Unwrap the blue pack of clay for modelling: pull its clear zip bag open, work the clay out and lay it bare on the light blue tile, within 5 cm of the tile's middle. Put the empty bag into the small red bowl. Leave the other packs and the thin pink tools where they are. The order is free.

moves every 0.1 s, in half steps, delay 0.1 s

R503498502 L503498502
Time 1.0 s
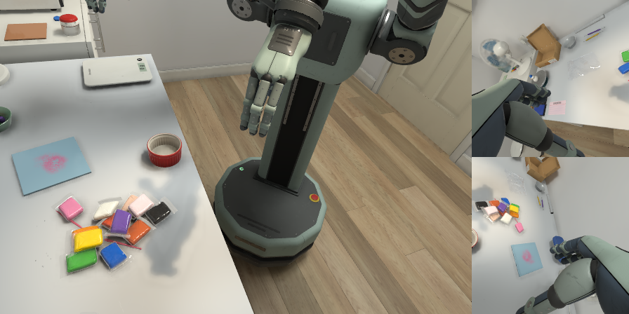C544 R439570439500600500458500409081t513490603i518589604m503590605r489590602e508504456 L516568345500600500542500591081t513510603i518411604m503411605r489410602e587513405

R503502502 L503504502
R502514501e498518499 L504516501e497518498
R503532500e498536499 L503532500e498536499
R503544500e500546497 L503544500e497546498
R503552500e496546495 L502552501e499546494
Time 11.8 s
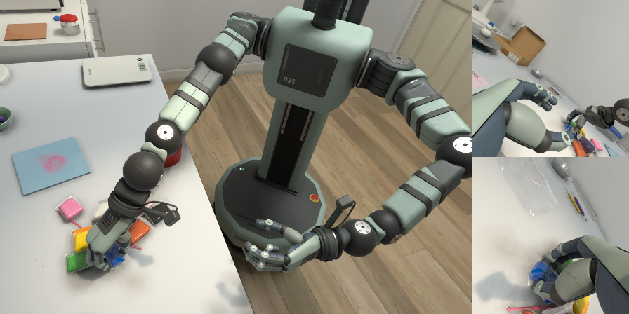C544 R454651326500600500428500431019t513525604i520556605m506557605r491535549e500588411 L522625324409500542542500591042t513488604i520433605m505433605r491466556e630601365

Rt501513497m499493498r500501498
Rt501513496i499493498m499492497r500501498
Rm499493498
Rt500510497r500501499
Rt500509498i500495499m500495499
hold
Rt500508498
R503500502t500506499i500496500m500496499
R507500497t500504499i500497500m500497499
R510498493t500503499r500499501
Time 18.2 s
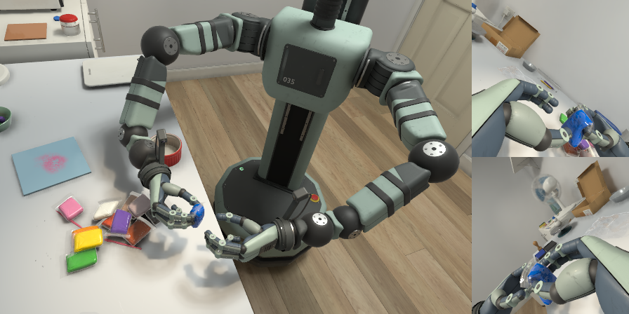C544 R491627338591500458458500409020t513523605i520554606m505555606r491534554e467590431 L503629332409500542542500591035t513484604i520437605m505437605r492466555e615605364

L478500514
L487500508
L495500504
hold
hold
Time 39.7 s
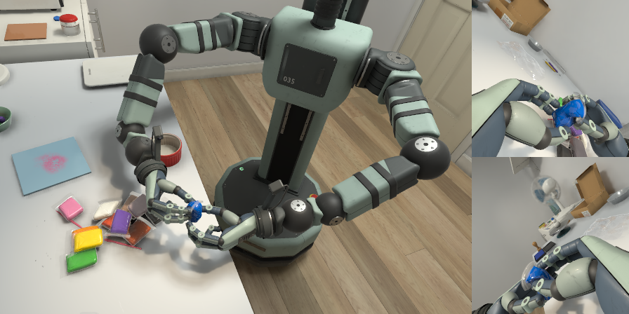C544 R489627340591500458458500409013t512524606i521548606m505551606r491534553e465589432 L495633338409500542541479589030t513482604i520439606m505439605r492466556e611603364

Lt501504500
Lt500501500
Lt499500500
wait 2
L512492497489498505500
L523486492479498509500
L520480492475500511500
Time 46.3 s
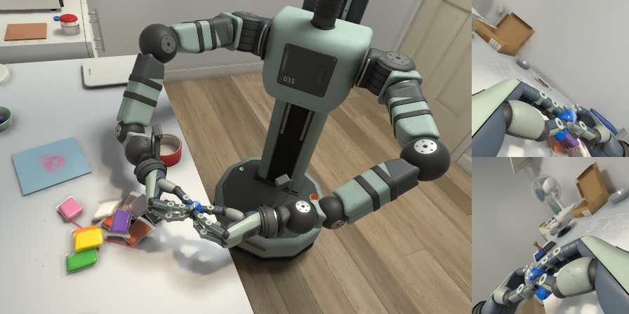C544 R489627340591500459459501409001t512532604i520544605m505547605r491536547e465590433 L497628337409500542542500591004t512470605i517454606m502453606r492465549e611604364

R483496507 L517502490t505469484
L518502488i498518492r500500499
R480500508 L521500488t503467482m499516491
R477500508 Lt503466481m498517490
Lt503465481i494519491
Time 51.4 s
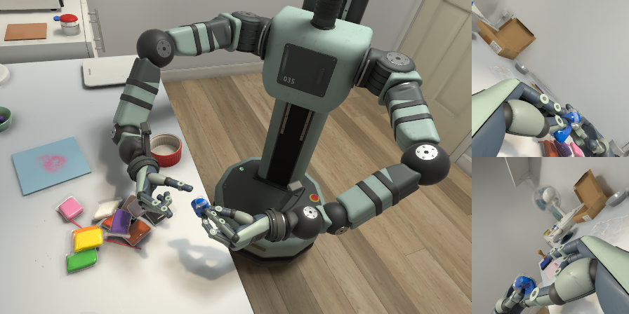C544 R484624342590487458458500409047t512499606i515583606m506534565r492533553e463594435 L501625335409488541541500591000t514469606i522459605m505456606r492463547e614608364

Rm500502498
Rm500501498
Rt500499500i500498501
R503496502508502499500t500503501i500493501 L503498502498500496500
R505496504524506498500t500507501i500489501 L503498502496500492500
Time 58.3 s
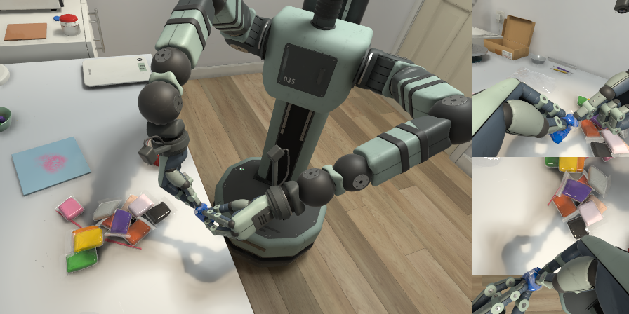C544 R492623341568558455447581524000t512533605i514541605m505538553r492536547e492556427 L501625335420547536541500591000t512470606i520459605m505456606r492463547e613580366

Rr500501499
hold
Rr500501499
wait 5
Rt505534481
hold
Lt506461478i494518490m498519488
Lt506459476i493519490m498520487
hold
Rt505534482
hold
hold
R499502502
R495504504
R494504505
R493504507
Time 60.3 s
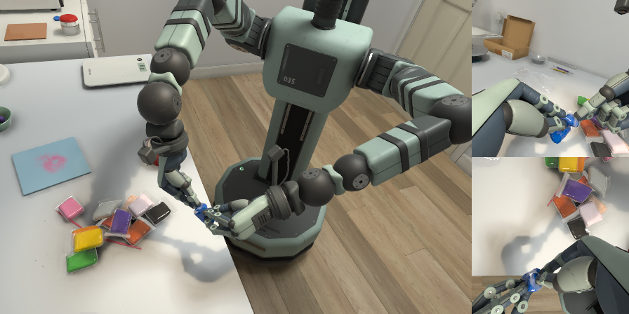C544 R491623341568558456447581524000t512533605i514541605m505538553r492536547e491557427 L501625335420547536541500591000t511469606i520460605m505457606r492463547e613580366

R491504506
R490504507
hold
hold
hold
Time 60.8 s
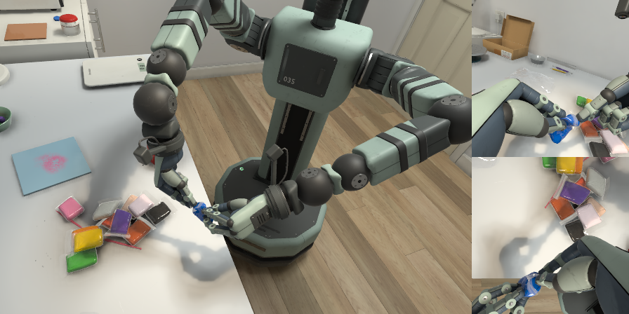C544 R489624342568558456447581524000t512533605i514541605m505538553r492536547e491557428 L500625335420547536541500591000t511469606i520460605m505457606r492463547e613580366

hold
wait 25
R495500504
R494502505
R490502507
R490502507
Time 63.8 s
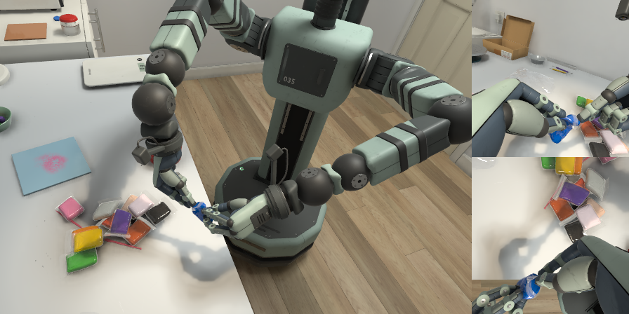C544 R488625342568558456447581524000t512533606i514541605m505538553r492536547e490557428 L500625335420547536541500591000t511469606i520460605m505457606r492463547e613580366

R488502506
R487504508t505535481
hold
hold
L508496496
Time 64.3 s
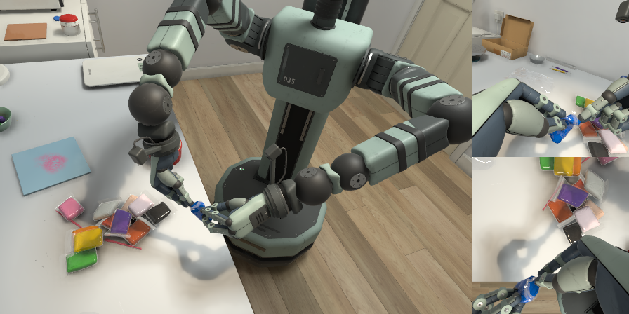C544 R487625343568558456447581524000t512532606i515540605m505538553r492536547e490557428 L500625336420547537542500591000t511469606i520460605m506457606r492463547e612580366

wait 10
R490500507
R487502508
R484502508
R483504510
R484502508i506472481
hold
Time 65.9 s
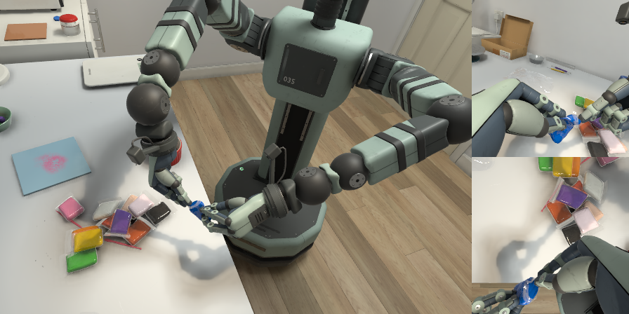C544 R486626343569558456447581524000t512531606i515539604m505538553r492536547e489557428 L500625336420547537542500591000t512469606i520460605m506457606r492463547e612580366

hold
hold
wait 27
R498496503
R504494501
R508492499
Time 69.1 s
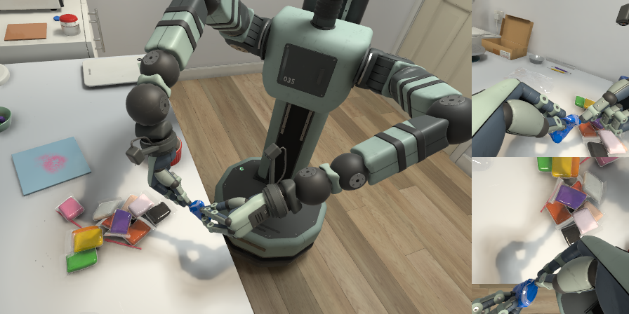C544 R487626343568558456447581524000t511532606i515539604m505538553r492536547e489557428 L500624335420547536541500591000t511469606i520460605m506457606r492463547e612580366

R510490497
R508492499
hold
hold
hold
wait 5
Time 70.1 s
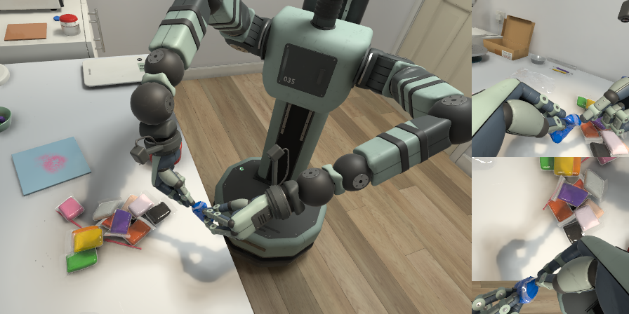C544 R488625342568558456446581524000t511532605i515539604m505538553r492536547e490557428 L501624335420547536541500591000t511469606i520460605m506456606r492463547e613580366

hold
Rt506533483i506474483
Rt504522490i503485491m500499503r500499503
Rt503505497i500503499m500499507r500499505
Rt502496499i498511501m500500507r500498507
Rt502495499i498512501m500500505r500498506
Rt502494500i498511502m500500504r500499504
Rt501497500i499504501m500500502
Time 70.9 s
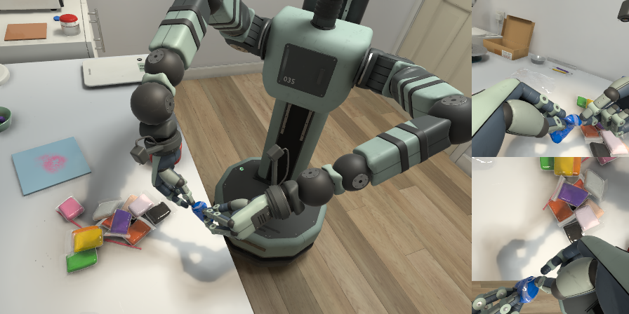C544 R488625342568558456446581524003t512528604i513551605m505537561r492534555e490557428 L501624335420547536541500591000t511469606i520460605m506456606r492463547e613580366

hold
Rt500501500i500498499
hold
Ri500499500
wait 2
Rt500502500i500498500
Rt500504500i501494500
R500498503t500504500
Rt500504500i501494499
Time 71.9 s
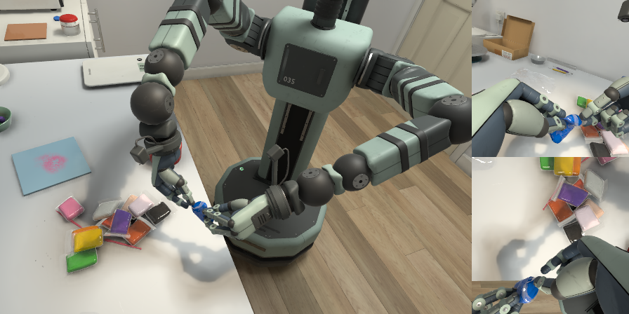C544 R488625342568558456447581524000t513531604i514547606m505537562r492534555e490557428 L501624335420547536541500591000t511469606i520460605m506456606r492463547e613579366

Rt500504500i501494499
Rt500504500
Rt500505500i501496499
Rt500506500i501495499
Rt500507499
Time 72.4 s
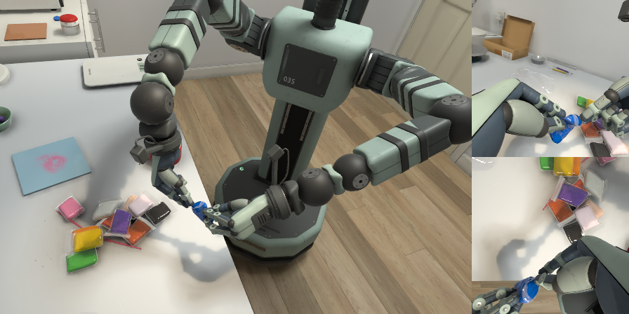C544 R488625342568558456446581524000t513533606i515544606m505537562r492534555e490557428 L501624335420547536541500591000t511469606i520460605m506456606r492463547e613580366

Rt500509498
Rt502519492i503484493m500500499r500500498
Rt504529485i505473485m500500497
Rt505534481i507469481r500500497
Rm500500497
Rm500500497r500500498
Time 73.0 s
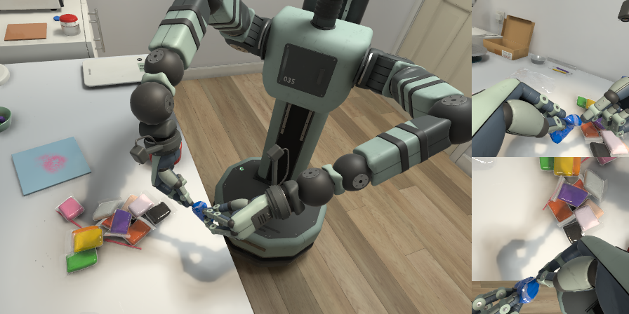C544 R488625342568558456447581524000t512536605i514542605m505537559r492534552e490557428 L501624335420547536541500591000t511469606i520460605m506456606r492463547e613579366

Rr500500498
Rm500500497r500500498
Rr500500498
R500500503m500500498r500500498
R500504503m500500498r500501498
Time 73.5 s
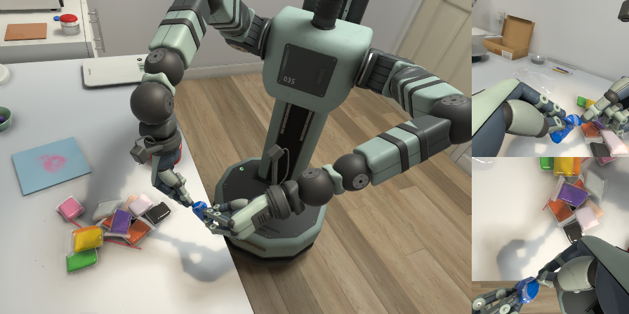C544 R488625342568558456446581524000t512535605i514542605m505537555r492534550e490557428 L501624335420547536541500591000t511469606i520460605m506456606r492463547e613579366

R502508501m500500498r500501498
R502510501m500501498
R502510501r500501499
R502512504
R502510504r500501499
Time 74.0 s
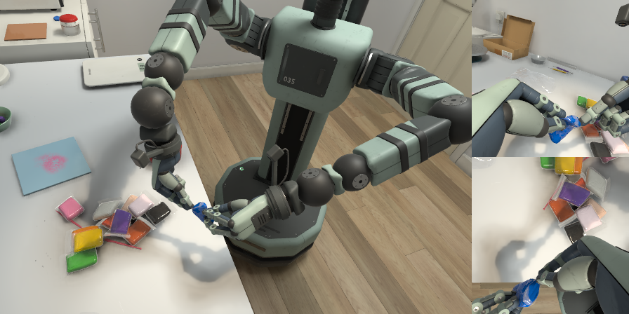C544 R488627342568558455446581524000t512535605i514541605m505538553r492536547e490558427 L501625335420547536541500591000t511469606i520460605m506456606r492463547e613580366

Rt505533482
R500504503500500500500
hold
hold
R496500505t506536479i507468478
R491498506t506538477i508466476
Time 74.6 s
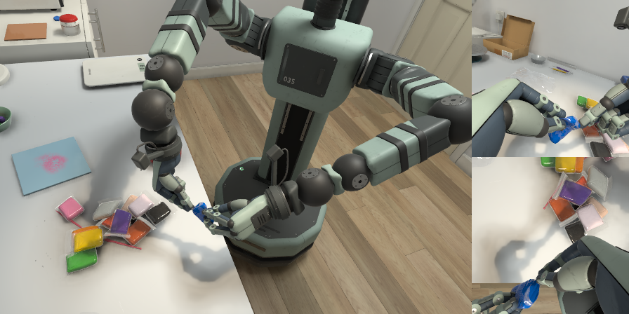C544 R488628342568558455447581524000t512535605i514541605m505538553r492536547e490558427 L501625335420547536541500591000t511469606i520460605m506457606r492463547e613579366

R488498506
R487498508i508466475
R486500509t506539476
R486500509
R485498511
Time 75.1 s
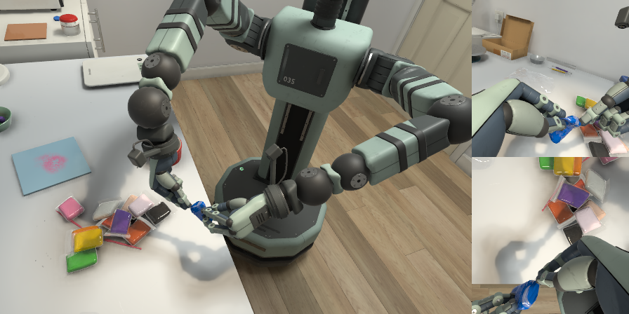C544 R486627343569558456447581523000t512535605i514541605m505538553r492536547e489558428 L500625336420547537542500591000t511469606i520460605m506456606r492463547e612580366

R483498510
hold
hold
hold
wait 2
R486500509
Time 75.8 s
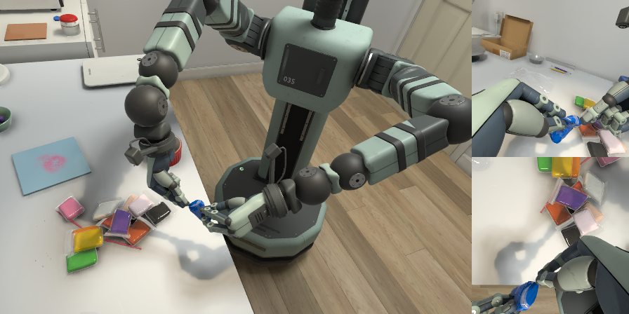C544 R485627344569558456447581523000t511534605i515540604m505538553r492536547e488557428 L500624336420547537542500591000t511469606i520460605m506456606r492463547e612580366

R482502512
R491498506t510526484i504483486
R494498505t509521488i502492494
hold
R499498502t505487506i496520510m500497503r500499503
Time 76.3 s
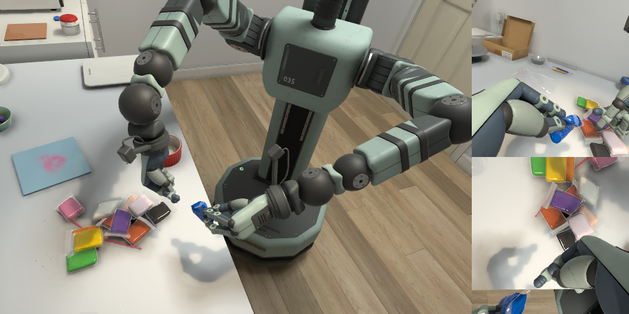C544 R482627345568558456447581524000t508550600i518523596m505540553r492536547e487557429 L501624335420547536541500591000t511469606i520460605m506456606r492463547e613579366

Rm500497506r500498505
Rt505489504m500497507r500498506
Rt504492502i498515506m500498507r500499505
Rt505493501m500499506
Ri500510504r500500502
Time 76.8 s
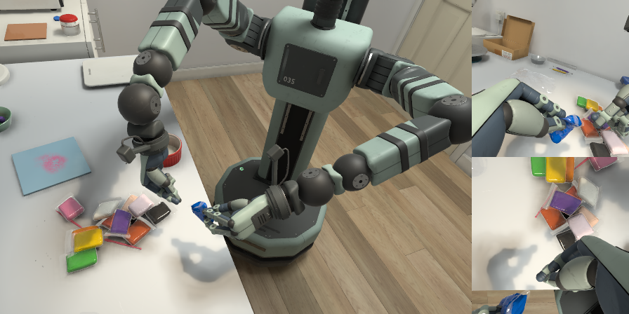C544 R482627345568558456447581524000t507541602i516535602m505537561r492534554e487558429 L501624335420547536541500591000t511469606i520460605m506456606r492463547e613579366

Rt505500500i501504502m501500500r500501500
Rt503499501i501506503r500500499
Rt501489503i500514504m500500509r500500499
Rt499470504i501532505m498510529r500499500
Rt500463503i504547501m499535542r500500501
Rt504464499i505536498m500546534r500500502
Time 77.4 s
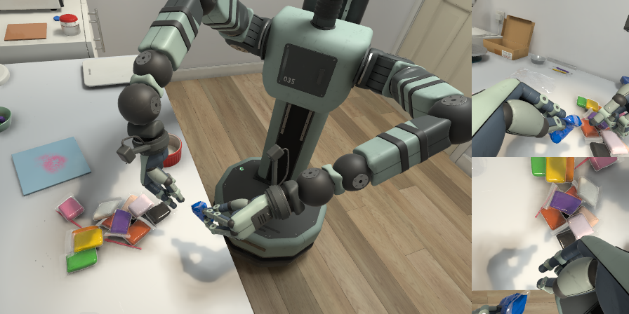C544 R482627345568558456447581524025t507517606i517566609m504545590r492534554e487558429 L501624335420547536541500591000t511469606i520460605m506456606r492463547e613580366

Rt505473497i503520497m501538515
Ri501511497m501520502
Rt502490498i500506498m501512499
hold
R500498503499498502500t501504501i499499500m500498500
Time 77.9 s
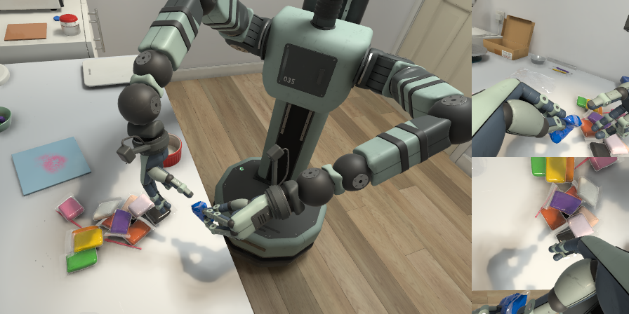C544 R482627345568558456446581524081t512489603i520587605m505588605r492534555e487558429 L501624335420547536541500591000t511469606i520460605m506456606r492463547e613580366

R503494502486484509500t501510501i499496500m500492500
R506488502468464521500t500513501i500494500m500488500
R507482500460454528500t500513500i500493499m500489500e522468514
R507482500458452531500t500512500i500493499m500489500e525472510
R508482499457452528500t500506500i500493499m500495500e517480510
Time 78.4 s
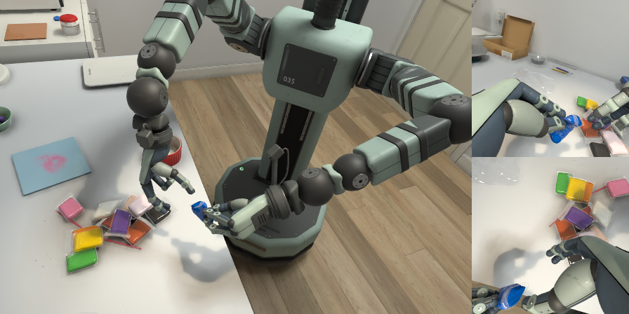C544 R484624345570561462429567478054t513507604i520576605m505572605r492534555e491551433 L501624335420547536541500591000t511469606i520460605m506456606r492463547e613579366

R508484499457452528500t500504500m500495500e507486510
R510488497457452528500t500502500i500495500
R515492496459452530500t500502500i500499500m500499500
R518494496459452530500t500507500i500497500m500497500r500500499
R519496494457450528500t500501500m500499500r500499500
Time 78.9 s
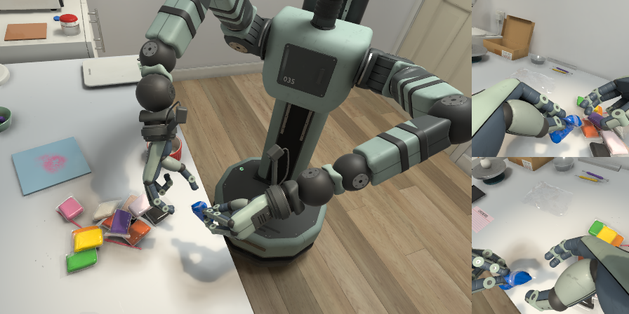C544 R486622343568566468435534432047t513511604i520571605m505569605r492534555e492548435 L501624335420547536541500591000t511469606i520460605m506456606r492463547e613580366

R518498496457450528500t500499500r500500501
R515498496457454528500i500498500m500501500r500500501
R512498497470468521500i500499500
hold
hold
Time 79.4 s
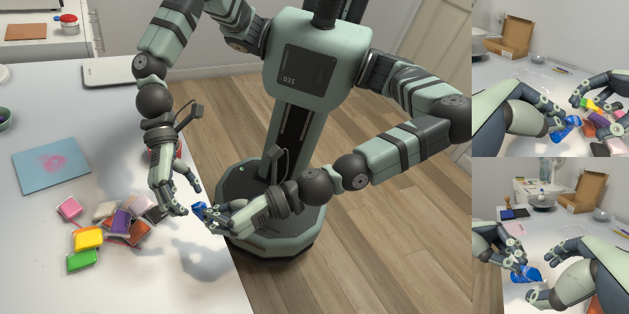C544 R490622342564571471458500409046t513510604i520569605m505569605r492534556e489551433 L501624335420547536541500591000t511469606i520460605m506456606r492463547e613580366

hold
hold
R487488515486510492500 L502494501520490507500
R473480527472518485500 L502490501539480514500
R471478533467522481500 L502488501550474516500
R477480528467522481500 L500486500550474516500
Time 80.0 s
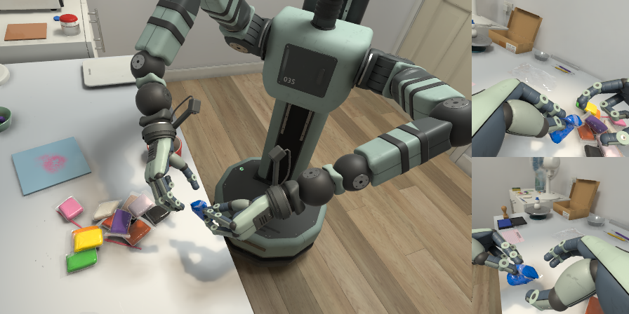C544 R486619345565562456450492414046t513510604i520569605m505569605r492534556e483550439 L501623335414535536533485593000t511469606i520460605m506456606r492463547e615582365

R485484521467524481500 L502488501548474515500
R492488519467524481500 L502488501548474515500
R497490518467522481500 L502486501550474516500
R502490514467522481500 L500486503550476516500
R507494510467522481500 L500486503551474515500
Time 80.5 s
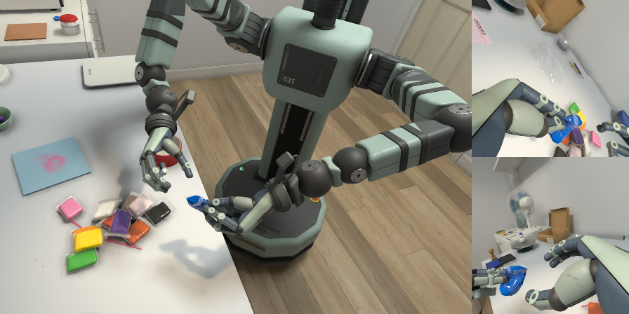C544 R483615349561533428431478431046t513510604i520569605m505569605r492534556e473556442 L500619334403507523516447583000t511469606i520460605m506456606r492463547e617585365

R513496507467522481500 L500486503551474515500
R519498504467522481500 L500486503548474515500
R524502500467522481500 L500488503547476514500t507459476
R526504499473520483500e492596457 L502488504539480514500e497514498
R525504496478514486500e474606484 L500490503532484511500
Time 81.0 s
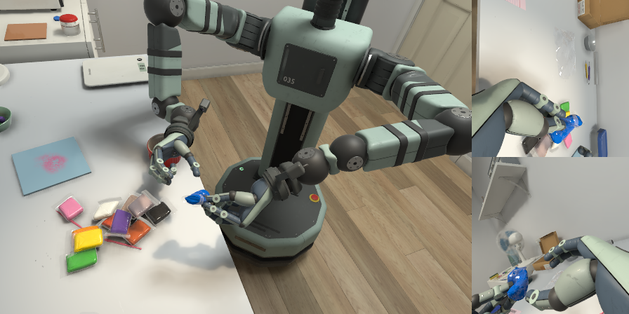C544 R487614349547500412415474454046t513510604i520569605m505569605r492534556e469576433 L500615334401488499509417555000t511469606i520460605m506456606r492463547e617586364

R528504495481510489500e461626509 L500490503529486508500
R516500499483510493500e465622521 L499490504523488506500
R502500504491508496500e481572513
hold
hold
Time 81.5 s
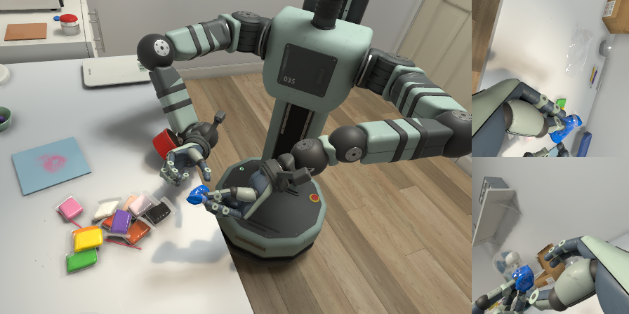C544 R490615349538485409409475466046t513510604i520569605m505569605r492534556e462598436 L500614334402484487510409539000t511469606i520460605m506456606r492463547e616587364

hold
L502496501502500501500
L502498501
R504498501
hold
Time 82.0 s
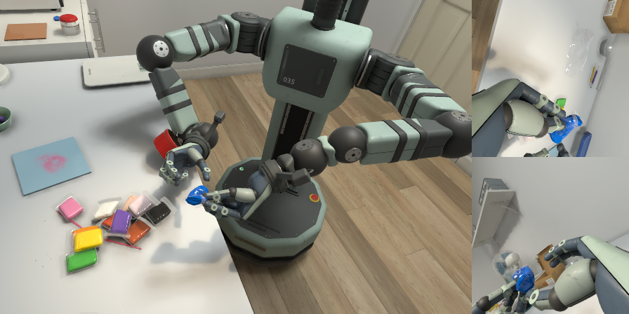C544 R490614349539485409409475466046t513510604i520569605m505569605r492534556e462598436 L500613334402484487510408539000t511469605i520460605m506456606r492463547e616587364

hold
hold
R500494500e495504506 L499494502
R497490500e489506512 L496490499
R494490501e490502510 L494488498
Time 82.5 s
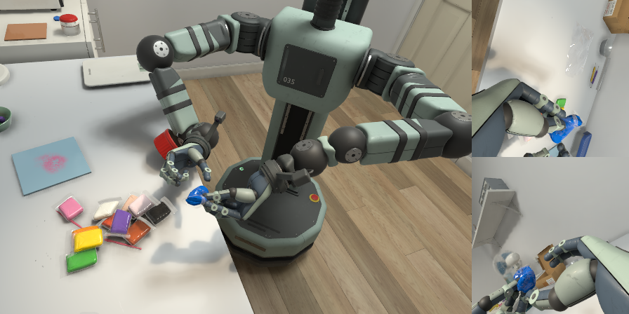C544 R490614348538485409409475466046t513510604i520569605m505569605r492534556e461598437 L500613334402484487510408539000t511469605i520460605m506456606r492463547e616587364

R494490501e492502511 L494490501
R496488499e489504512 L494488501
R496490499e490504510 L496488499
R496490499e491502509 L496490499
R496488499e493500510 L496490499
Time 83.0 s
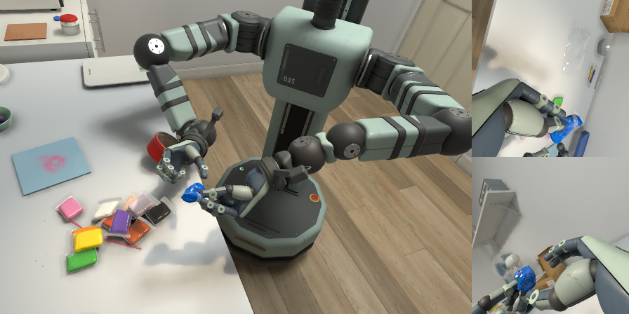C544 R488611347538485409409475466046t513510604i520569605m505569605r492534556e459599440 L498610333402484487510408539000t511469605i520460605m506456606r492463547e614585365

R497490500e495498506 L496490499
R497490500e497498508 L496490499
R496488499e496492505 L496488499
R496492499 L496490499
R496488499 L496488499
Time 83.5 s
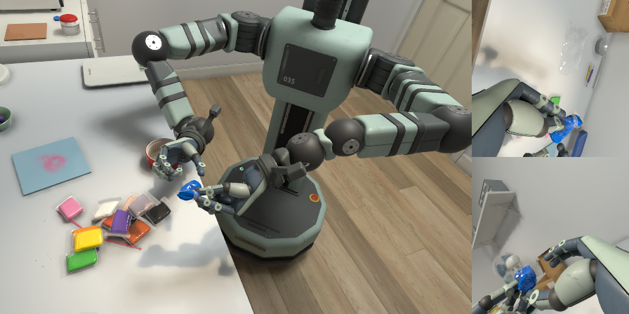C544 R487609347538485409409475466046t513510604i520569605m505569605r492534556e458598442 L496608332402484487510408539000t511469605i520460605m506456606r492463547e612584365

R496488499499500502500 L497490498
hold
L502496501
hold
hold
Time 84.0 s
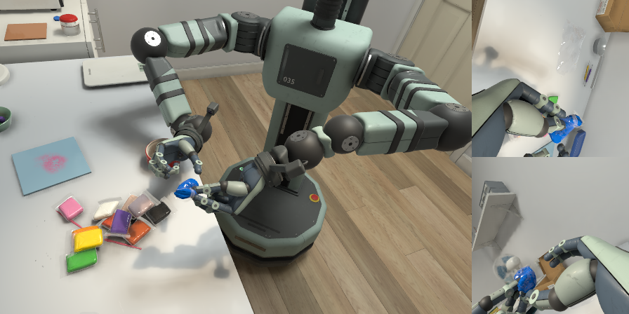C544 R486607346539485409410474466046t513510604i520569605m505569605r492534556e457597442 L495606332402484487510408539000t511469605i520460605m506456606r492463547e612583365

L502500501
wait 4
R503496502 L502496501
R503486502e500490500 L502486501e498490499
R500468503e500472500 L502468504e497472500
R500454503e500458500 L502454504e497460500
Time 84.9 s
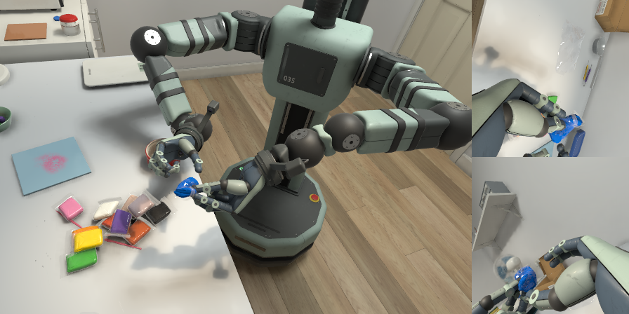C544 R486604346539485409410475466046t513510604i520569605m505569605r492534556e457594443 L495603332402484487510408539000t511468605i520460605m506456606r492463547e612580365

R502450504e499454502 L503448502e497456500
R503450502e500454500 L502450501e497456500
R502458501e501460498 L502458501e496460499
R502468501e504468495 L502470501e497468498
Re504484495 L502486501
